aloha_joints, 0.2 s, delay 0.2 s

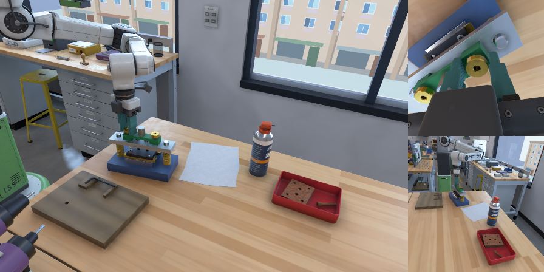R joints -63 77 96 113 -75 -90 55, 714 34 154, 0 0 -100, -96 26 0, 35. Torso joints 593. Base. Camera 1278 -690 667, -31 80 -51, 92 38 4
[-1.107, 1.337, 1.679, 1.967, -1.317, -1.562, 0.963, 0.38, 0.593, 0.000, 0.000, 0.000]

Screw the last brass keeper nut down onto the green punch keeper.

[-1.116, 1.243, 1.609, 1.969, -1.254, -1.666, 0.019, 0.38, 0.593, 0.000, 0.000, 0.000]
